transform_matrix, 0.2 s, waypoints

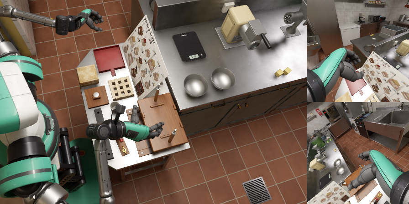R 450 -114 536, 55 62 -56, 65 -74 -18, 96, tips 15 -12 123, 21 106 124, 4 106 125, -13 107 122, -28 104 102. L 388 431 437, 64 -8 -77, -26 -96 -11, 34, tips 15 -22 124, 21 -70 126, 4 -71 125, -12 -71 122, -27 -76 109. Base. Camera 287 -432 1424, 20 37 -90, 95 -30 9
right matrix: 0.522 0.649 0.553 0.450 0.262 -0.739 0.620 -0.114 0.812 -0.179 -0.556 0.536; gripper: 0.096; thumb: 0.015 -0.012 0.123; index: 0.021 0.106 0.124; middle: 0.004 0.106 0.125; ring: -0.013 0.107 0.122; little: -0.028 0.104 0.102
left matrix: 0.727 -0.258 0.637 0.388 -0.271 -0.959 -0.080 0.431 0.632 -0.114 -0.767 0.437; gripper: 0.034; thumb: 0.015 -0.022 0.124; index: 0.021 -0.070 0.126; middle: 0.004 -0.071 0.125; ring: -0.012 -0.071 0.122; little: -0.027 -0.076 0.109
base: 0.000 0.000 0.000

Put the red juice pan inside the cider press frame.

right matrix: 0.522 0.649 0.554 0.450 0.262 -0.740 0.620 -0.113 0.812 -0.179 -0.556 0.536
left matrix: 0.857 -0.159 0.490 0.401 -0.257 -0.957 0.138 0.437 0.446 -0.244 -0.861 0.337; gripper: 0.019; thumb: 0.015 -0.028 0.124; index: 0.021 -0.064 0.126; middle: 0.004 -0.063 0.125; ring: -0.012 -0.064 0.122; little: -0.028 -0.065 0.109
